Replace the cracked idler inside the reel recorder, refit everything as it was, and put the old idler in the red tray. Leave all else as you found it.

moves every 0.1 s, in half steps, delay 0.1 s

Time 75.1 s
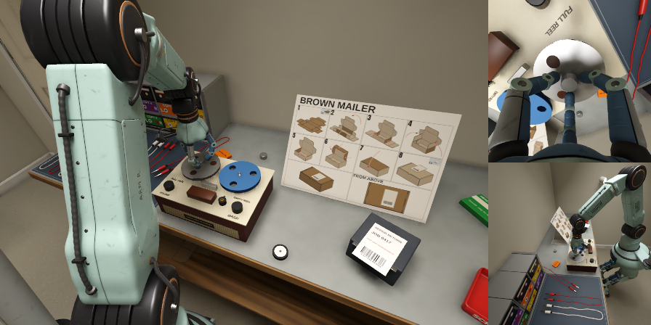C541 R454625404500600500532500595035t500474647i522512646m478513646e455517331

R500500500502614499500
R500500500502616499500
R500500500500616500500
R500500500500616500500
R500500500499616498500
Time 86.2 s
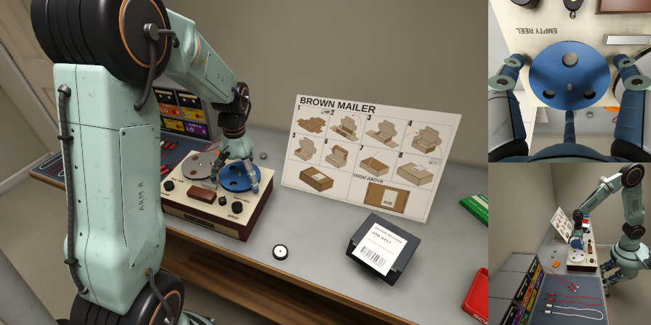C541 R486630389500600500443500583141t500421647i568539647m432539647e462515325

R500500500
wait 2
Rt500505500i496498500m504498500
hold
Rt500504500i497498500m504498500
Rt500503500i497498500m504498500
Ri497498500m504498500
Rt500502500m504498500
Rt500503500i497498500m504498500
Rm499500500
Rt500503499i497498499m499500500
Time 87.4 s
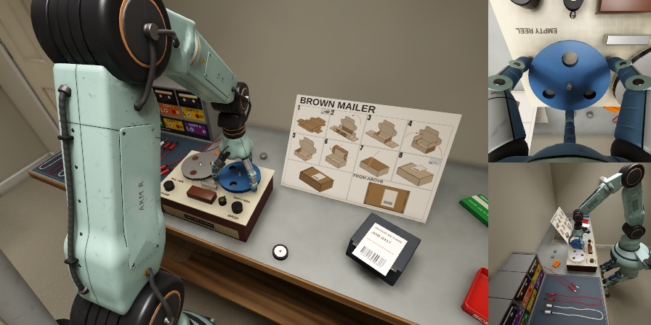C541 R486630389500600500443500583123t500430647i560535647m440535647e462515325

Rt500501500i501500500m501499500
Rt500503501i496498501m508496501
Rt500507502i490494502m514493502
Rt500510502i485492502m516491502
hold
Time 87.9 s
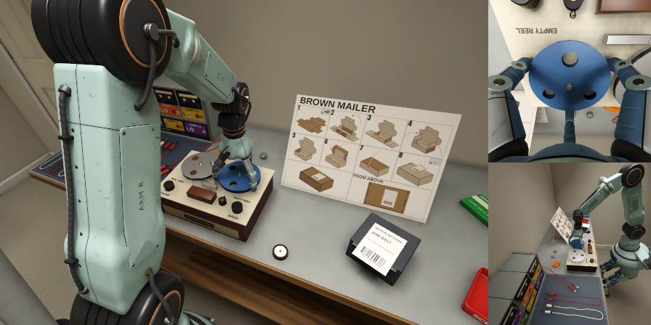C541 R486630389500600500443500583120t500431648i559534647m442534647e462515325

R500494497t500509501
R500480497
R500468500
R500464500
R503462498
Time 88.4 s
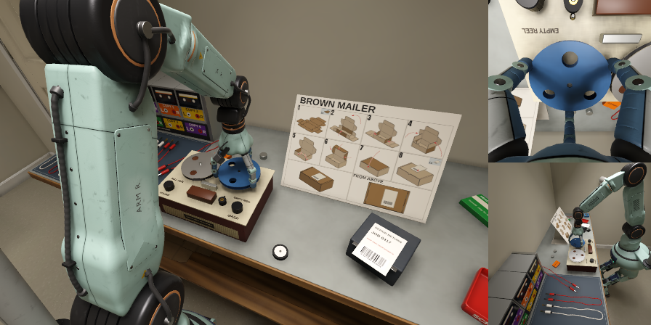C541 R486624389500600500443500583119t500432648i559534647m442533647e461514322

R507458497
R529462485
R559476465
R588494447
R604506438
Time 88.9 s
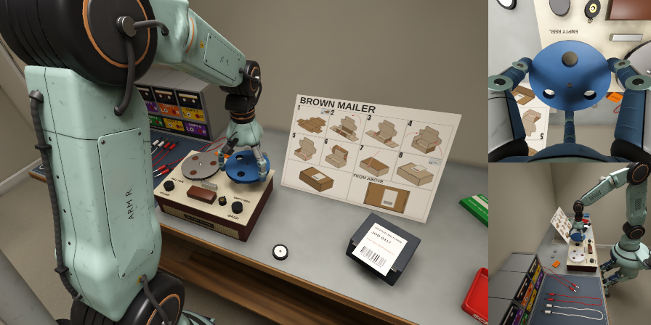C541 R498617382499600500443499582119t500432648i559534647m442533647e462512316

R610514435
R613524433
R604542438m514493502
R594560445
R568578461
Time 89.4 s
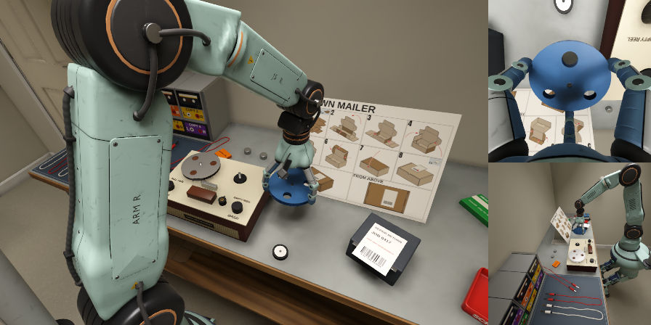C541 R527626365499600500443499582119t500432647i559534647m442533647e473515319

R537598478
R511606491
R500602497
R499580498
R500552500
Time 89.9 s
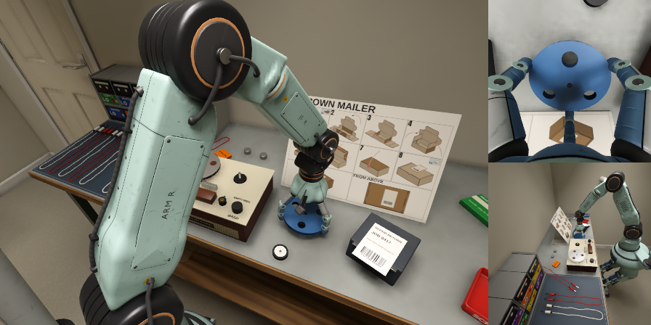C541 R532651362499600500443500582119t500432647i559534647m442533647e486524329

R500528500
hold
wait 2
Rt500504501i493496501m507496501
R498502501t500500501i499500500m500500501
Rt500498500i502501500m498501500
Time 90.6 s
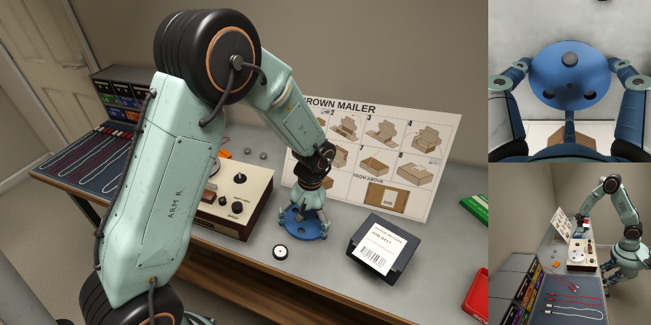C541 R532654363500600501443500582120t500431647i559534647m442533647e487526330

R500494500t500497500i503502500m496502500
R499468498t500491499i508505500m492505500
R500434500i508505500m492505500
R498404501i505503500
R495388504i501501500
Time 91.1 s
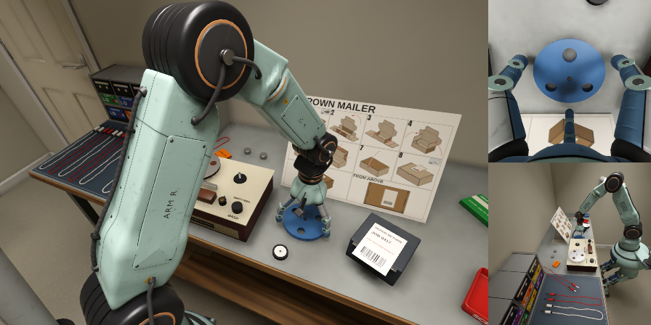C541 R532644363500600500443500582141t500421647i569539647m432539647e481520324

R474394516
R448408531
R419432547
R401452556
R389466560
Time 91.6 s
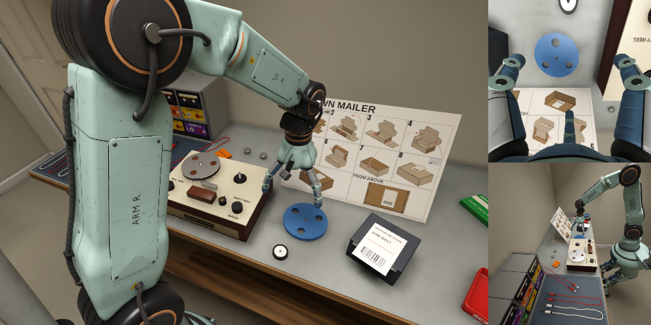C541 R518620370501600500444500583142t500420647i569539647m431540647e465512316

R386478563
R385490564
R386496566
R386502566
R383506565
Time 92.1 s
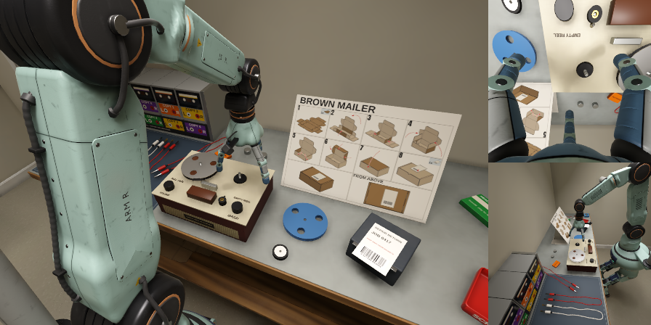C541 R487615386501600500444501583142t500421647i569539647m431540647e459512317

R385512564
R391514562501500502500
R403518555
R421524542
R454538526
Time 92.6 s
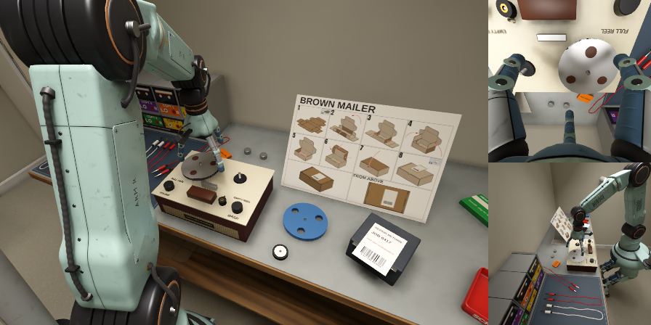C541 R459618402501600500444501583142t500421647i569539647m431540647e455515327

R482550509
R497548502
R500540500
R500524500
R502512499
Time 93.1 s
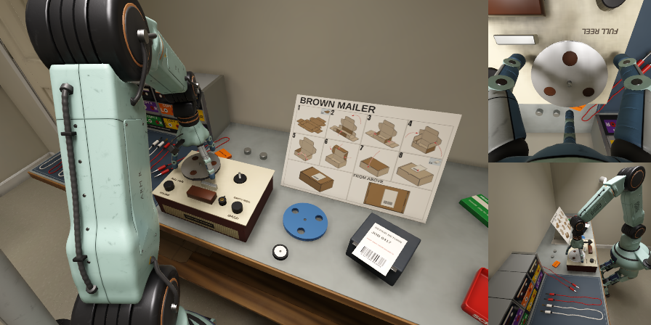C541 R454629404500600500444500583142t500421647i569539647m431540647e455518333

hold
R500502500
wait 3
Rt500506500i496498500m503498500
hold
Rm503498500
Rt500503500i497498500m503499500
Ri497498500m503499500
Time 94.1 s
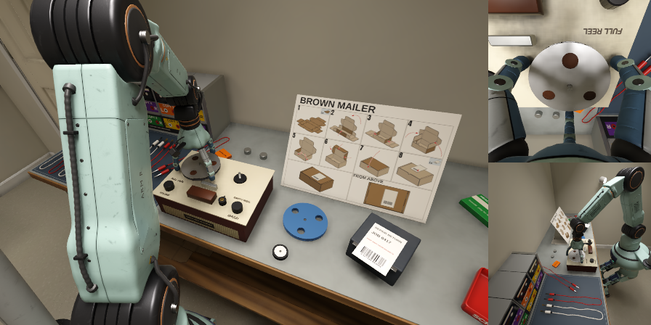C541 R454630404500600500444500583128t500428647i562536647m437537647e455518333

Rt500502500i497498499m503499499
Rt500502499i497498499m502498499
Rt500502500i497498500m503498500
Rt500503500i495497500m504498500
Rt500503500m501500500
Rt500499500i499500500m501500500
Rt500503501i494497501m506496501
Rt500508502i489494502m513492502
Rt500511502i485491502m515491502
R500492500
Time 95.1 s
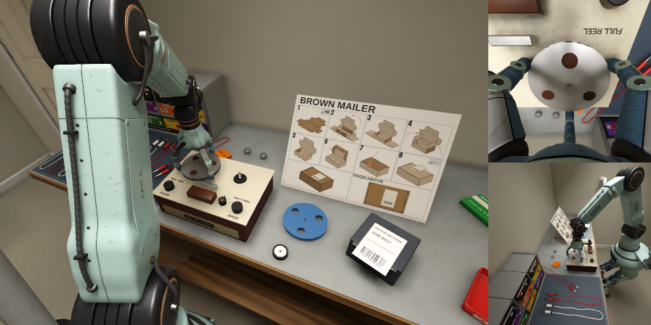C541 R454630404500600500444500583120t500431647i558533647m441534647e455519333

R500478500
R500468500
R502462499i487493501
R509462495
R521464488
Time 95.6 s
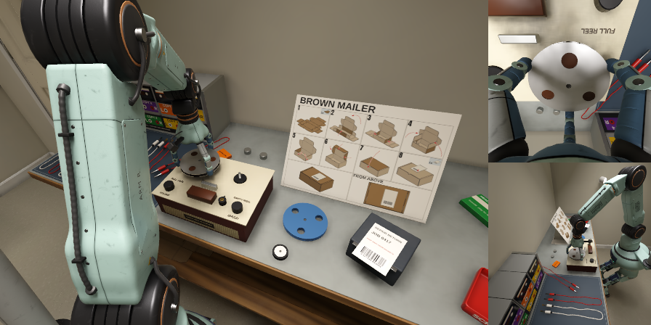C541 R455623404500600500444500583119t500431647i557533647m441534647e455516329

R548470474
R582474455
R606480443
R615484436
R617490435
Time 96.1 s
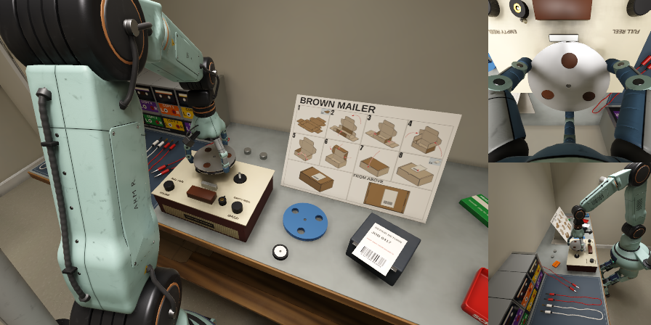C541 R474617393499600501444499583119t500431647i557533647m441534647e458512318

R617494435
R615500436
R617506438
R620514435
R614522437
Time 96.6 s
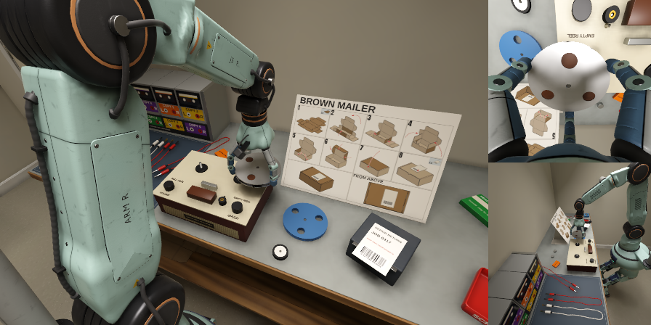C541 R506617376499600501443499582119t500431647i557533647m441534647e464512315

R611538440
R600558446
R573580460
R540600476
R514602492
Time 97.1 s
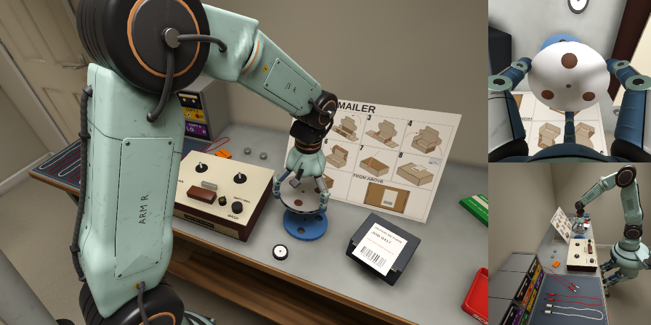C541 R531632363499600500443500583119t500431647i557533647m441534647e478518322

R503594498
R500570500
R497546500i488492501m513491502
R497524500
hold
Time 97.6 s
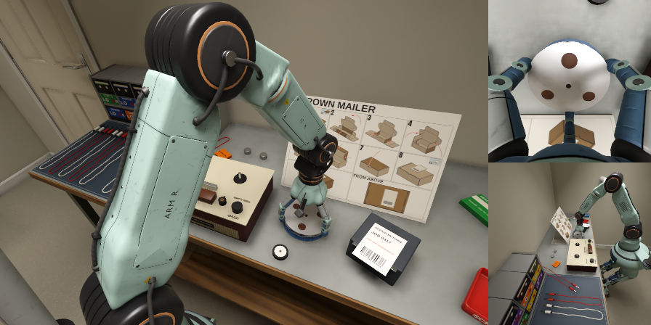C541 R532651363500600500443500582119t500431647i557532647m441534647e486525329

hold
Rt500508501i491494501m510493502
R500498500t500503501i497498501m503498501
Rt500499500i501501500m499501500
R500496500t500497500i503502500m498502500
R500490500t500495500i504502500m496502500
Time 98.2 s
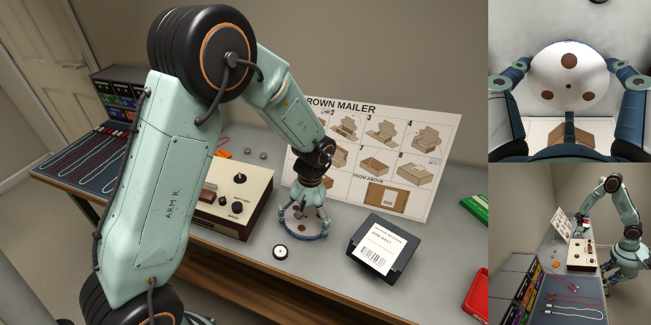C541 R532651363500600500443500582122t500429647i558533647m439535647e485524329

R500482500t500492500i509506500m493504500
R500478500t500495500i507505500m495503500
R501480502i504503500m498501500
R501486502t500501500
hold
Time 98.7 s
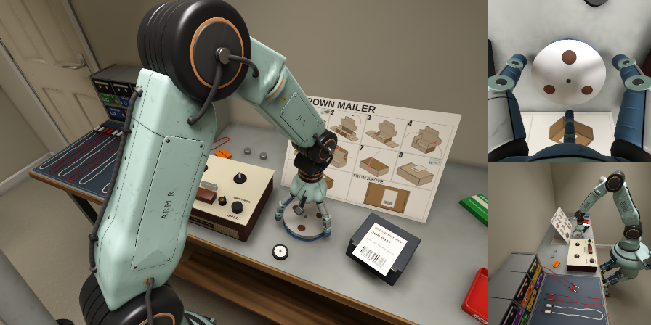C541 R532647363500600500443500582139t500422647i567539647m433539647e483522327

hold
hold
R500472500t500503500i496498501m504498501
R500440500t500514503i482490504m518490504
R494416499500506500500t500505501i493496502m507496502
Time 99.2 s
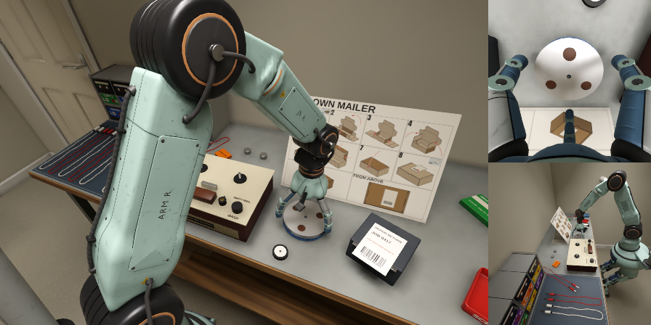C541 R532640363501600500443500582127t500428648i562536648m438535648e480520324

R484406502500516500500t500515502i480488502m520488502
R461412506500544500500t500493498i509505497m491505497
R438430509498570501500
R419450511498588501500
R410466513500598500500
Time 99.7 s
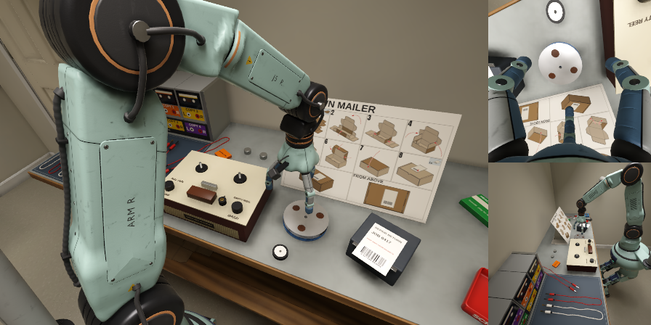C541 R519620364501600500488500599130t500426647i563536648m437536647e465512314

R408478512500604500500
R406486511500604500500
R406494514501604502500
R405498512501606502500
R406504511498606501500
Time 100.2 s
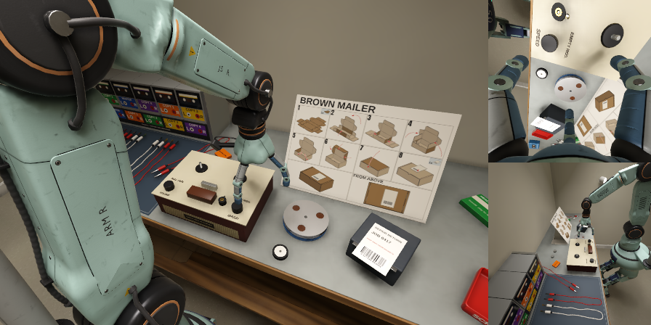C541 R493616367501600500577499564134t500425647i565537647m435537647e455508304

R405508512498604501500
R406512514501602502500
R408514512503604500500
R421518510500590500500
R435522508501570502500
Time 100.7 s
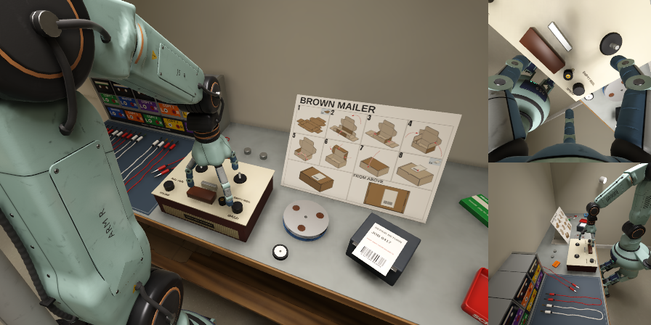C541 R469619369501600500597499477134t500425647i565537647m435537647e454507300

R461532506501544502500
R483540501501520502500
R494544499
R498538501
R500522500
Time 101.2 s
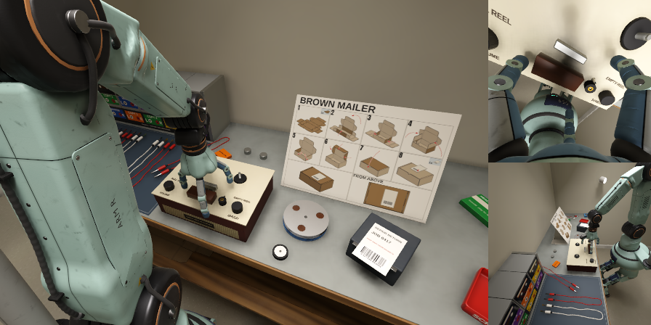C541 R464629370500600500590500457134t500425647i565537647m435537647e455509307

R500510500500500500500
hold
hold
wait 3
Rt500506500i490494502m512494502
Ri482489504m518490504
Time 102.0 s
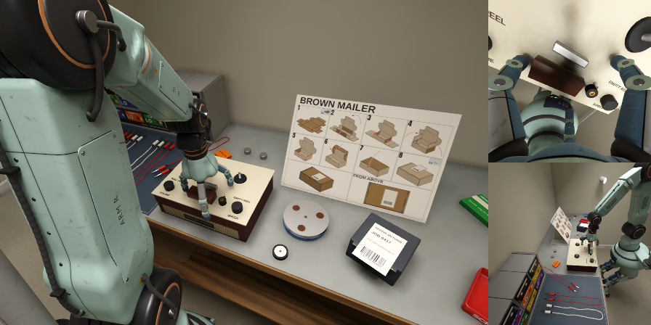C541 R464630370500600500590500457130t500426647i563536647m437536647e455509307

Ri482489503m517490503
R500502500i484491502m515491502
Ri485492501m514492501
Ri487493501m513493501
Ri487493501m513493501
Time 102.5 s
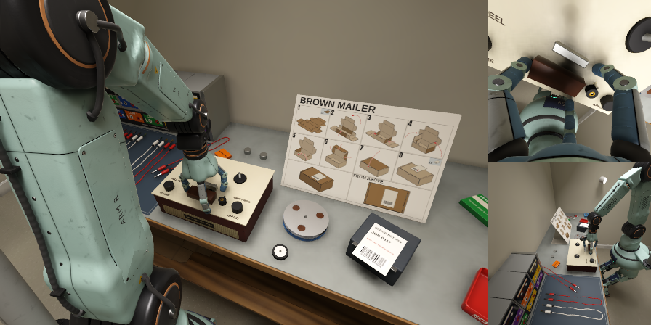C541 R463630370500600500590500457089t500430647i538522651m462522651e455509308

Rt500500499i487493500m512493500
Rt500495499i487492499m513493499
R500500500t500491499i486492498m513492499
Rt500495500i486492497m513493498
Rt500502501i487492497m513492497
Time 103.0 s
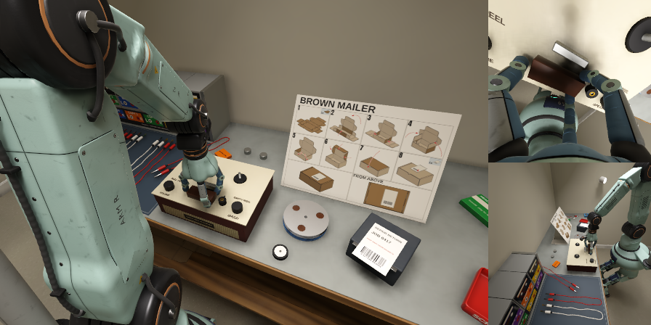C541 R464630370500600500590500457069t500423646i522512651m478513651e455509308

Rt500517501i490495496m510494496
Rt500517500
Rt500509500i488494495m512494495
Rt500518500i473485486m527485486
Rt500530499i461478474m539478474
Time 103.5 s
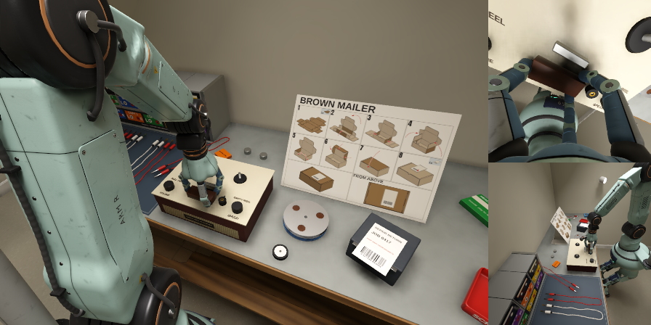C541 R463630370501600500590499457061t500433646i521512650m479511651e455509308

Rt500540497i454474463m546475463
Rm546476463
R502490499i454477464
R502480499i455477465m545478465
R503476498t500537496i454482465m546482465
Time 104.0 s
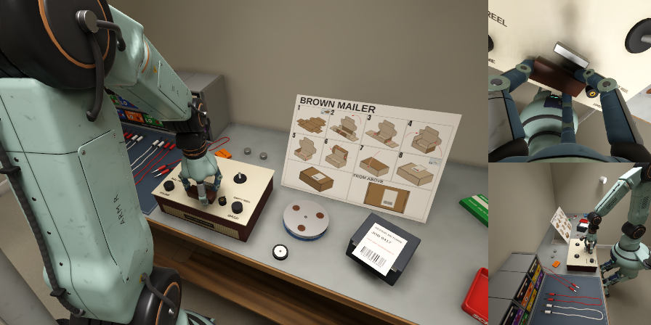C541 R463629371501600500590499457053t500438646i520500648m480503649e455509306

R506478495i454490468m546487467
R506476498t500532497i453492468
R503474500t500529497i452491467m545482466
R514472499
R535474495t500526497i452490466
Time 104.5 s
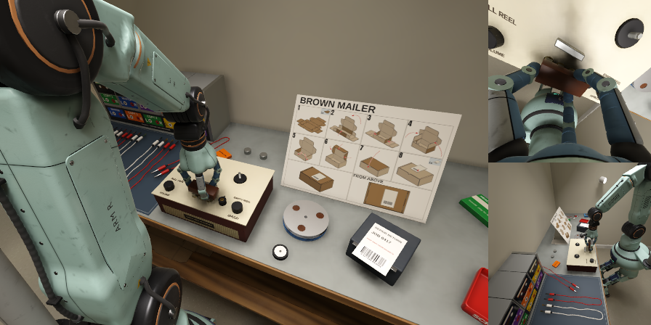C541 R465622370500600500590500457050t500444646i520504649m480509650e454508302

R571484489
R604492486t500524497i452490466m547481464
R622500482
R629506479500500500500
R630510480t500522498i452491466
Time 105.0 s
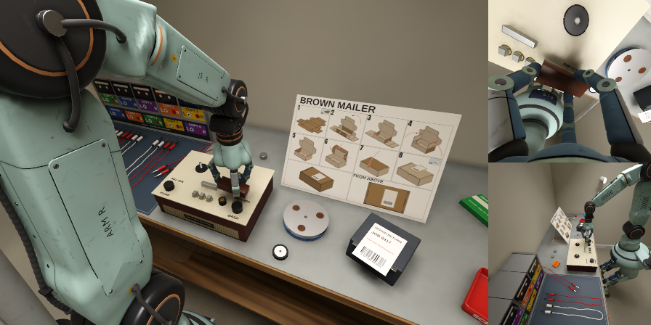C541 R492620366499600500590501457050t500445646i519505649m479509650e456508305

R632514479
R629518479
R627524480t500520498i451491466m549481464
R622532482
R607542483t500519499i451492466
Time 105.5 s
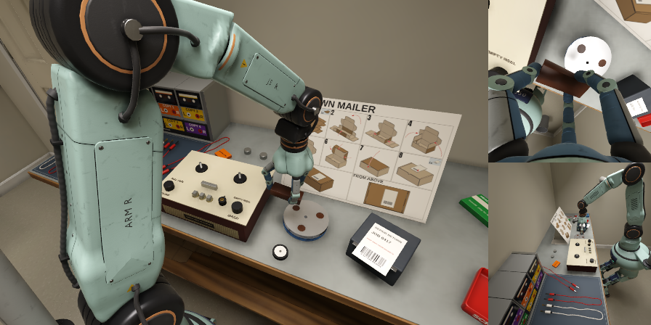C541 R526625361499600500590501457050t500445646i519507649m478510651e471514317

R570554488
R535566493t500518499m550482463
R512574498
R503576500t500517498i452490466m551483462
R500560500
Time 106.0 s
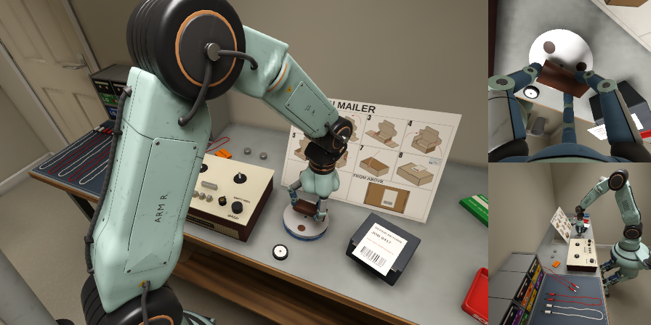C541 R537643360500600500590500457050t500446647i518508649m478510651e484522325

R500536500
R497516500
Rt500516499i452490467m552484463
R500512500
hold
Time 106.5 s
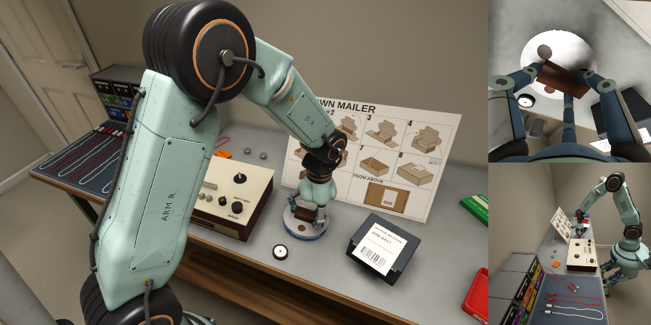C541 R537646360502600499590498457050t500445647i518507649m478510650e485523326

Rt500512499i460489475m544484472
Rt500504500i486496495m516495495
R500508500t500499500i500501500m499501500
R498504501t500498500i502503500m498502500
R500498500t500496500i503504500m496503500
R500490500t500485500i521516497m481514496
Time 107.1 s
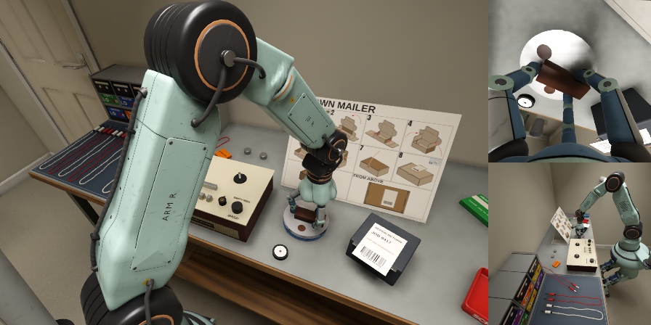C541 R537647360501600500590499457055t500443647i521508649m475511651e485523326

R500482500t500479501i540527494m463525493
R500478500i541527496m462524495
R500478500t500489499i527517498m475515497
R500486500i511507500m491506500
R500494500
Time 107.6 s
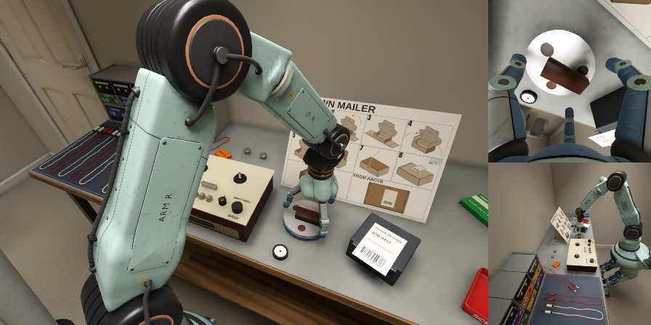C541 R537642360500600500590500457136t500419647i564537646m436537646e483521324

hold
Rt500503500
R500496500t500511500i495497500m505497500
R497474502t500514500i490494500m510494500
R488448504500496500500t500512500i490494500m510494500
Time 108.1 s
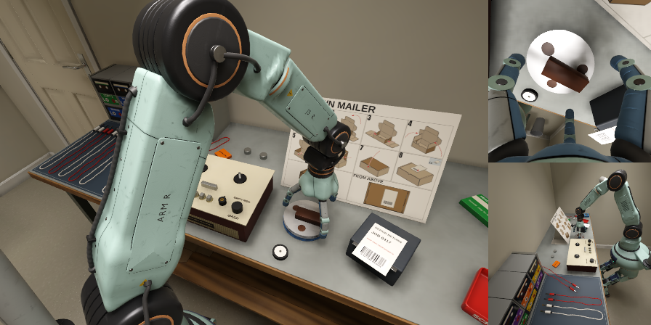C541 R536641360500600500590500457129t500425647i562536647m438536647e482520324

R458430511500488500500t500508500i490494500m510494500
R427424517500480500500t500506500i490494500m510494500
R402436525498472501500t500506500i490494500m510494500
R387450529500466503500t500507500i490494500m510494500
R383464530500466503500t500508500i490494500m510494500
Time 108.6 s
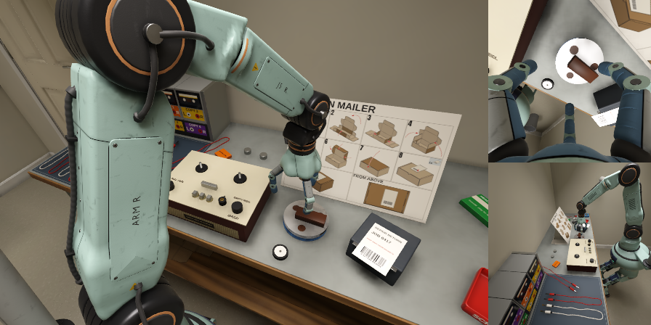C541 R519623364501600500596499474095t500439647i546526647m454527647e465512314

R380472529500466503500t500509500i490494500m510494500
R377478532501464502500t500509500i489494500m510494500
R376482530501464502500t500509500i489494500m511494500
R374488532500464503500t500511500i490495500m510495500
R374494532500464503500t500512500i495497500m505497500
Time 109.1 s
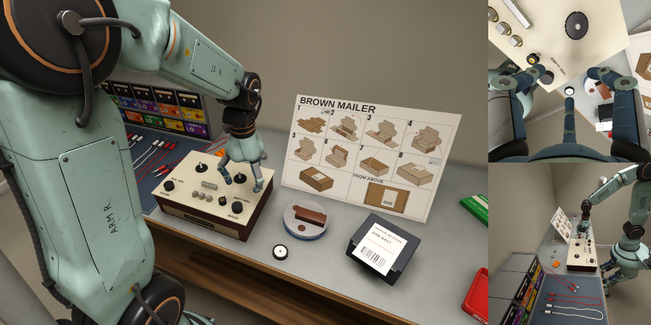C541 R486616372501600500600499506063t500453647i531518647m469518647e455508304

R374498532500464503500t500512500i497498500m503498500
R377502532500464503500t500506500
R377508532500464503500t500507498i489494496m511493496
R374512532500464503500t500505500i499500500m501500500
R384520528500466503500t500510497i489494496m511494496
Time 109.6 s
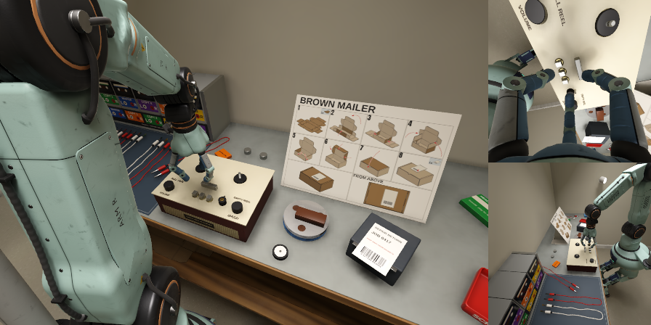C541 R452617379501600500592499539040t500467646i522513645m478513645e454509308

R398530526501470502500t500502501i504502502m495503502
R427542517501480502500
R459548510500488503500i507504502m493504502
R485544504t500499500
R496536501
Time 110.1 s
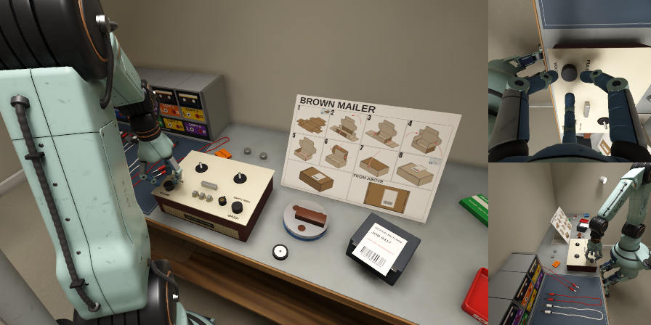C541 R433626384501600499583500556043t500470647i525514647m475515647e451512319

R500522500
R500510500
R500504500
hold
hold
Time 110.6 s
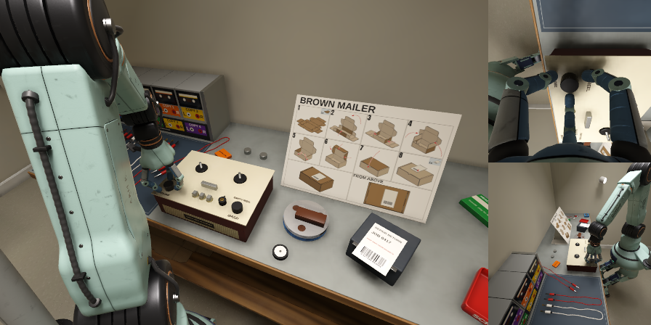C541 R432630384500600500583500556044t500470646i526515647m474515647e450512321

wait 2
Rt500505500i496498500m505497500
hold
R499500498t500505500i496498500
Rt500505500i496497500m505497500
Rt500505500i496497500m505497500
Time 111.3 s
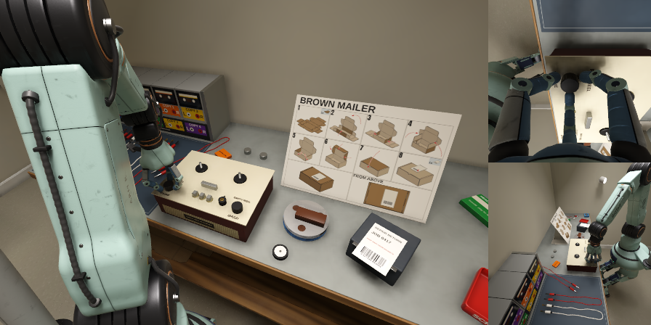C541 R432630384500600500583500556033t500477646i522513647m479512647e450512320

Rt500505500i496497500m505497500
Rt500505500i495498500m502499500
Rt500508496i489494495m511493494
Rt500525485i469482477m532481476
Rt500532478i461478466m540477465
R501494502m539479467
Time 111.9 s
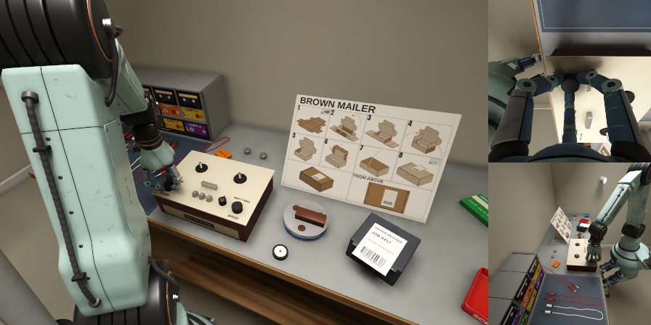C541 R432631384500600500583500556023t500482646i518509646m483509646e450512321

R501486502t500532478i460478465m540478464
R501478502t500535474i457477458m543476457
R501472502t500538471i455475452m546475451
R501474502t500538469i454473448m547475447
R500474500t500536473i455473452m546476451
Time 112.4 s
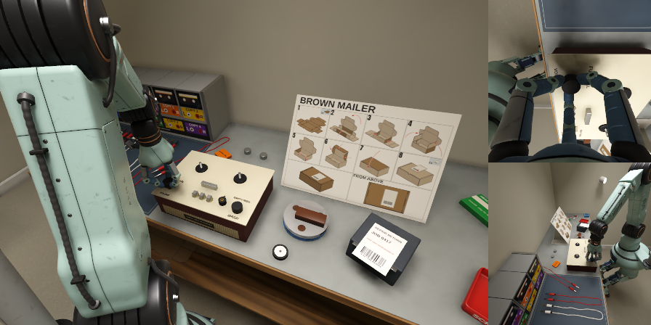C541 R432626384500600500583500556021t500484644i517511646m483508646e451511318

R509472508t500531478i459475460m543478459
R526476523t500527484i463477468m539481468
R549482545m540481467
R574488567t500527483
R591492581
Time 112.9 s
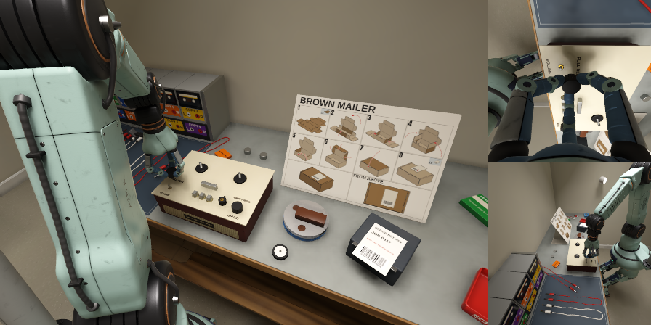C541 R440620391500600500582500557022t500483645i518510646m483509646e452512320

R594496586t500532478i458477461m542479461
R596502585t500535474i455475454m545477454
R595508583502500499500t500538470i453474447m547475447
R595516583
R596524585t500537471m547476447
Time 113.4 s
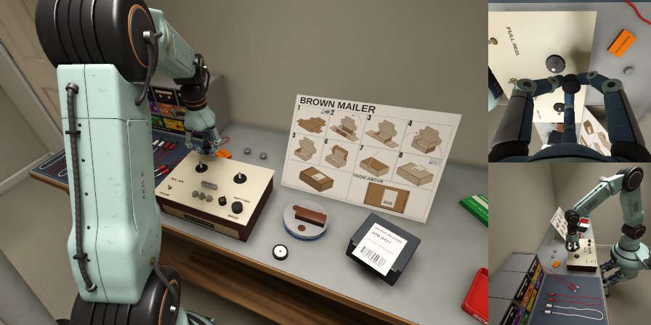C541 R465620414499600499583501556021t500484644i518511646m483509646e459522339

R588538578
R572554565
R549572545
R523590522
R506598508
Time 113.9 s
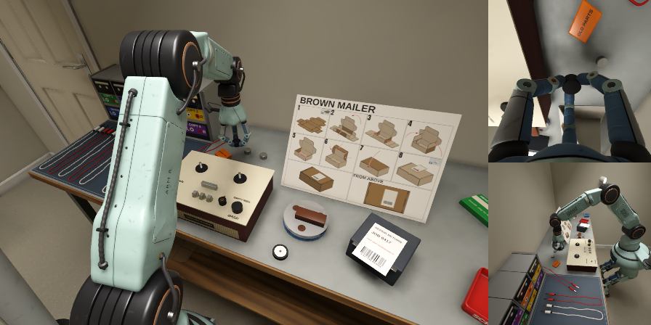C541 R484634431500600499583501556021t500484644i518511646m483509646e467538356

R500592500
R499572498
R499550498t500536473m548476447
R499526498
R499510498t500532477i456474454m546479454
